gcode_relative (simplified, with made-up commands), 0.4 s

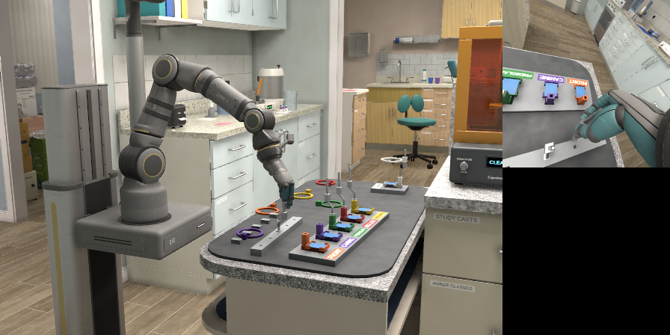R 481 16 121, -5 30 -95, 69 -68 -24, 2, tips 13 30 104, 14 51 105, 6 38 52. Base. Camera 970 -1258 481, -41 89 -19, 91 41 -1

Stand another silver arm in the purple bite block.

G91 G1 X8.1 Y4.7 Z3.7 A2.0 B2.4 C16.0 S0.0
